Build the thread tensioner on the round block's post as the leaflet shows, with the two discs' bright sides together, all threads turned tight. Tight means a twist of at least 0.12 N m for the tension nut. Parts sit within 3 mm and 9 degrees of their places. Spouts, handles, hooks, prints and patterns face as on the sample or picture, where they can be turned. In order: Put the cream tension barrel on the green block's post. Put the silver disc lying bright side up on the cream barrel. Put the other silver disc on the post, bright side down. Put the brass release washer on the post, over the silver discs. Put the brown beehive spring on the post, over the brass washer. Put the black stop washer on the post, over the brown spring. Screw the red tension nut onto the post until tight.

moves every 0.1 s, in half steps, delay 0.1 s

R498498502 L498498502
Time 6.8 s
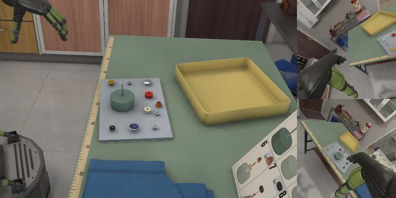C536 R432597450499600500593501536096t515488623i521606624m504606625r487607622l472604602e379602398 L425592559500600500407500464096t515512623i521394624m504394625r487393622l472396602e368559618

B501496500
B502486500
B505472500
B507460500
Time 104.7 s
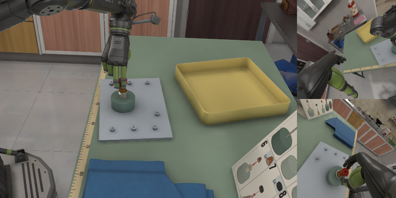C536 R484641470500600500507500400035t514520624i524571626m507571626r490542558l478541552e443565437 L440589537500600500407500465096t515512623i521394624m504394625r487393622l472396602e381560593

R498498500500392500500r500498507l501499506e496520412
R498498500500392500500r500499505e492526406
R498498500500392500500t500501500l501499504e486534400
R498496500500392498500r500500502l500500502
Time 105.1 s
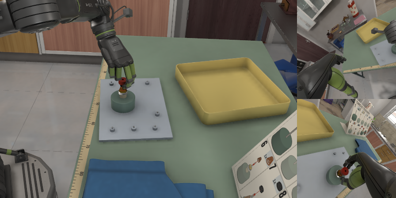C536 R484641470499600500577501436033t515523624i524571626m507571625r490540565l479539558e441570417 L440589537500600500407500465096t515512623i521394624m504394625r487393622l472396602e381559593

R498498500500394498500
R498496502500394498500e462544403
R500496502500394498500l501500500
R500498500500398498500
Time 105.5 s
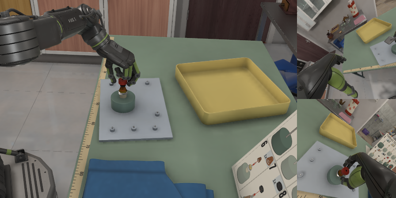C536 R485641470500600500600500509033t515523624i524571626m507571625r490540566l478539559e434578396 L440589537500600500407500465096t515512623i521394624m504394625r487393622l472396602e381560593

R500498500500408500500
R502498500500418500500
R502498500500424498500
R502498500500426498500
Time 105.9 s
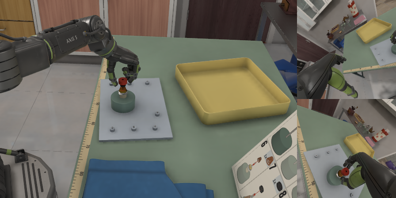C536 R485641470500600499574501567033t515523624i524571626m507571625r490540566l479539559e429584388 L440589537500600500407500465096t515512623i521394624m504394625r487393622l472396602e381560593

R500498502500426498500e508526502
R500498502500424500500e516542508
R500500500498418500500
R498502500498410500500
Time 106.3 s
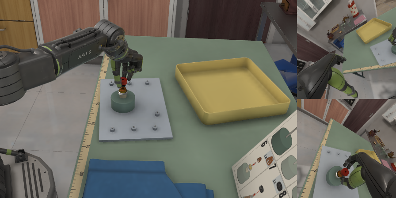C536 R485641470499600499525501597033t515523624i524571626m507571625r490540566l479539559e432591390 L440589537500600500407500465096t515512623i521394624m504394625r487393622l472396602e381560593

R498500504498400498500
R496498504498394500500
R496498504500392500500
R496498502500392500500e548502595
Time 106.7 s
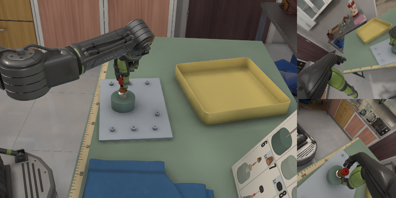C536 R485641470500600500451500587033t515523624i524571626m507571625r490540566l479539559e442594405 L440589537500600500407500464096t515512623i521394624m504394625r487393622l472396602e381560593

R494498502498392498500
R494498502496394498500
R496500500496402500500e522494592
R498496500496414498500e515480578
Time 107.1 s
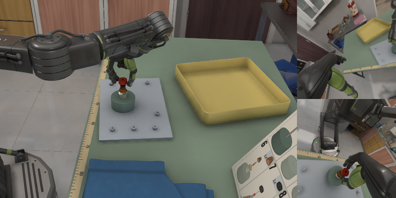C536 R484641471499600501404499529033t515523624i524571626m507571625r490540566l479539559e450594425 L440589537500600500407500464096t515512623i521394624m504394625r487393622l472396602e381559593

R498496498496420498500e505454568
R496496498498414498500e499436566
R498494496498410498500e495440558
R498496498498420500500
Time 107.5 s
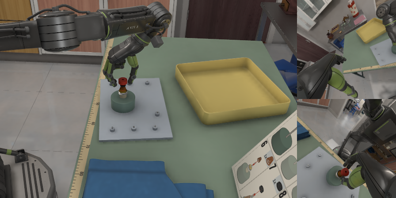C536 R484641470500600500406500467033t515523624i524571626m507571625r490540566l479539559e450583437 L440589537500600500407500465096t515512623i521394624m504394625r487393622l472396602e381559593

R498498500498436500500e496482522
R498498500500460500500
hold
hold
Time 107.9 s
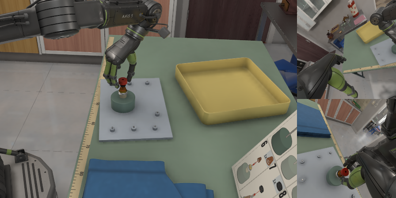C536 R484641470500600500420500440033t515523624i524571626m507571625r490540566l479539559e449580440 L440589537500600500407500465096t515512623i521394624m504394625r487393622l472396602e381560593

hold
Rt500504500i500494500m500495500
R498498500500504500500
R498498500500516500500t500504500i500494500
R498498500500532500500t500501500i500494500m500495500
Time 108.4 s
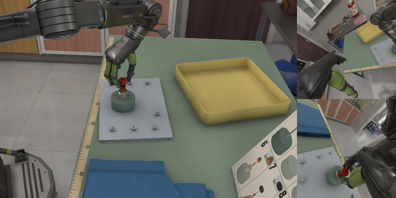C536 R484641470500600500417500444025t515526624i524565626m507566625r490540566l479539559e449581440 L440589537500600500407500465096t515512623i521394624m504394625r487393622l472396602e381560593

R498498500500564500500t500499500i500494500m500495500e500510490
R498498500500594498500i499499500
R498500500502606498500
R500500500502608500500t501505499i499496499
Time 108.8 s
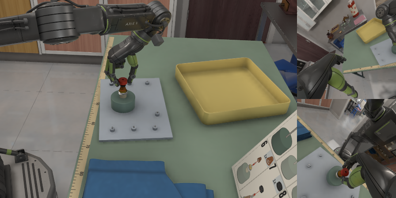C536 R484641470500600500400500501023t515525624i524564626m507563625r490540566l479539559e449583433 L440589537500600500407500465096t515512623i521394624m504394625r487393622l472396602e381560593

R500500500502610500500t501510498i499493498m499497498r500501498l500500498
R500498500502612498500t501513498i499492498m499495498r500500497e478512396
R500498500502612498500t501511498i499492498l501500497
R502498498504610498500m500495498r500500497
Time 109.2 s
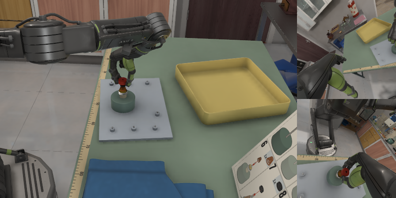C536 R484641470500600499432501573020t515527624i524563626m506563625r490540563l479539557e445585413 L440589537500600500407500465096t515512623i521394624m504394625r487393622l472396602e381560593

R502496498504608498500m500494498r500500497l501501498
R500496498502608498500l500500498
R500496498502600498500i498491497r500500497l500500498
R500496498502590498500
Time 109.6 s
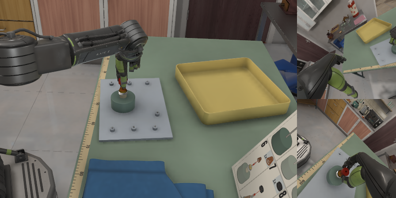C536 R485641470499600499504501600020t515528624i524563626m506563625r490540560l479540555e434584395 L440589537500600500407500464096t515512623i521394624m504394625r487393622l472396602e381560593

R498494498502582498500r500501497l500501498e465474467
R496494498502574498500
R496494500502570498500
R494494500500568498500r500501498l500501498e490486494
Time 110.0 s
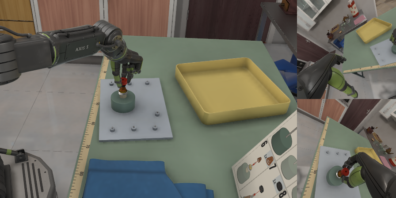C536 R485641470499600501558500581020t515528624i524563626m506563625r490541558l478541553e429578390 L440589537500600500407500464096t515512623i521394624m504394625r487393622l472396602e381560593

R494496500498566500500e502506500
R494496500498568500500e510516504
R494496502498574498500r500501499e520522514
R494496502498586498500
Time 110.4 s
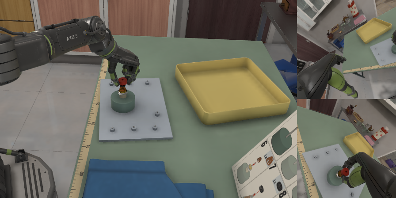C536 R485641470499600500591501541020t515528624i524563626m506563625r490542556l478541551e430581391 L440589537500600500407500465096t515512623i521394624m504394625r487393622l472396602e381559593

R494496500498598500500
R494496500498606500500
R494498500498608500500
R494498500498610500500e546482601
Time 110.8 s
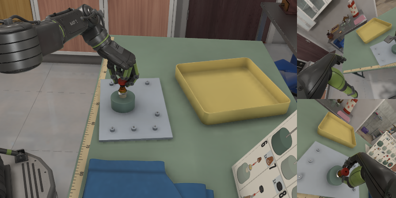C536 R485641469499600501594501467020t515528624i524563626m506563625r490542556l478541551e439578405 L440589537500600500407500464096t515512623i521394624m504394625r487393622l472396602e381560593

R494498502498610500500e538478603
R494498502496610500500
R494496500496610500500e526502590
R494498500498608502500e517498582
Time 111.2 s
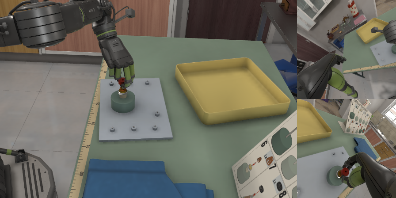C536 R485641469500600501540500408020t516527624i524563626m506562625r490542556l478541551e446576424 L440589537500600500407500465096t515512623i521394624m504394625r487393622l472396602e381560593

R494498500500608500500t499510497m500496498r499501500e511492576
R494496502500610500500e507496566
R494498502500604500500e505502556
R496498502500578500500e495478558
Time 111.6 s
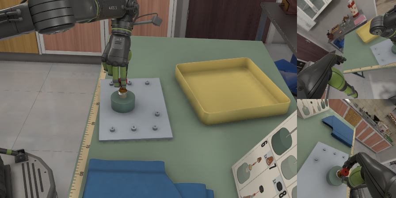C536 R484641470500600500462500407020t515527624i524562626m506562625r490543556l478541551e448575438 L440589537500600500407500465096t515512623i521394624m504394625r487393622l472396602e381559593

R496496500500554500500e483454564
R498494500500534500500e483464550
Rt500510498i499494498m500498499
R498496500500502500500t500508499i499495499m500498500
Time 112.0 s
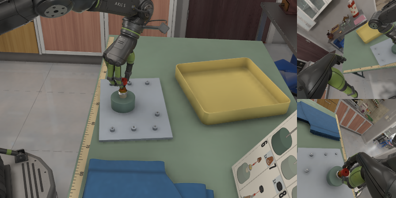C536 R484641470500600500438500421020t514526624i524562626m506562625r489543556l478541551e445568447 L440589537500600500407500465096t515512623i521394624m504394625r487393622l472396602e381560593

hold
Rt501508498
Ri499494498m500497499
Rt501506499i499496499m500498499
Rt500502500i500499500m500499500
R496496500500494500500t500499500i500501500m500501500
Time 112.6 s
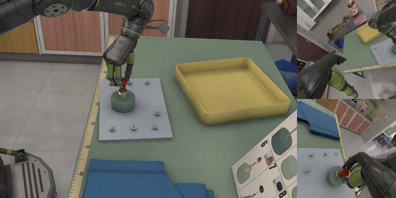C536 R484641470500600500439500421021t514526624i524562626m506562625r489543556l478541551e445568447 L440589537500600500407500465096t515512623i521394624m504394625r487393622l472396602e381560593

R496496500500474500500t500497500i500503500m500504500e500498490
R498498500500450500500t500495500i500507500m500507500
R498498500500422500500t500494500i500509499m500507500r500500503l501498503e495488470
R496496500500402500500t501499500i500506499r500499504l501498505
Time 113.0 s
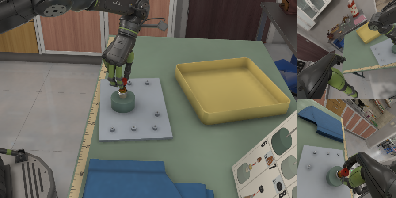C536 R484641470500600500461500408030t514522625i524567626m506567626r489543556l478541551e444566443 L440589537500600500407500465096t515512623i521394624m504394625r487393622l472396602e381560593

R496498500500394500500r500498507l500499504e495492438
R498498500500392500500l500500502e499510420
R498498500500394500500t501502500i500499500r500500503l500500502e498524410
R498498500500394500500r500500502e492528404
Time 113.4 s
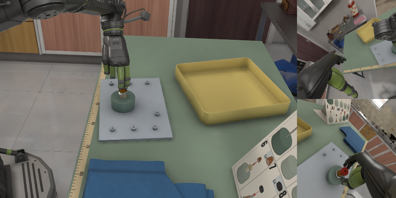C536 R484641470500600500538500408034t515522624i524571625m506570626r490541563l478540556e443567427 L440589537500600500407500465096t515512623i521394624m504394625r487393622l472396602e381560593

R500498500500392500500r500500502e484534400
R500498500500392498500l501500502
R498498502500392498500
R498496502500392498500r500499501e462546401
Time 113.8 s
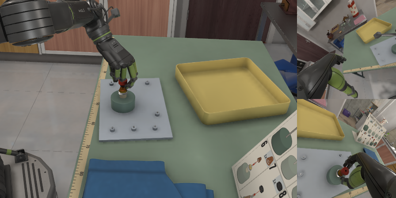C536 R484641470500600500593500463032t515523624i524570625m506571626r490541565l478539558e438573405 L440589537500600500407500465096t515512623i521394624m504394625r487393622l472396602e381560593

R498496500500396498500l500500501
R500498498500400498500
R500498500500408500500
R502496502500418500500
